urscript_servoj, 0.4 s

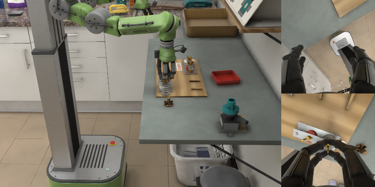R joints 17 -17 78 39 139 126 -171, 481 -304 66, -2 5 -100, 35 -93 -6, 0, tips 19 -6 146, 18 7 146, -18 6 146, -18 -8 146. L joints -10 -54 92 80 73 -162 141, 362 145 167, 0 -2 -100, -52 -85 2, 126, tips 18 74 147, 18 -74 147, -18 -74 147, -18 74 147. Torso joints 811. Base. Camera 458 -1664 726, -6 88 -48, 100 5 -3
servoj([0.2890, -0.3007, 1.3536, 0.6775, 2.4177, 2.1937, -2.9854]) # right
rq_move(255) # right
set_thumb([0.019, -0.006, 0.146]) # right
set_index([0.018, 0.007, 0.146]) # right
set_middle([-0.018, 0.006, 0.146]) # right
set_ring([-0.018, -0.008, 0.146]) # right
servoj([-0.1675, -0.9360, 1.6008, 1.3946, 1.2808, -2.8212, 2.4564]) # left
rq_move(0) # left
set_thumb([0.018, 0.074, 0.147]) # left
set_index([0.018, -0.074, 0.147]) # left
set_middle([-0.018, -0.074, 0.147]) # left
set_ring([-0.018, 0.074, 0.147]) # left
set_torso([0.811])
set_base([0.000, 0.000, 0.0000])

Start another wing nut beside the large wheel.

servoj([0.2890, -0.2952, 1.3378, 0.6785, 2.4269, 2.1793, -2.9765]) # right
set_thumb([0.019, 0.000, 0.143]) # right
set_index([0.018, -0.002, 0.142]) # right
set_middle([-0.018, -0.003, 0.142]) # right
set_ring([-0.018, 0.001, 0.142]) # right
servoj([-0.1680, -0.9350, 1.6011, 1.3931, 1.2806, -2.8212, 2.4569]) # left
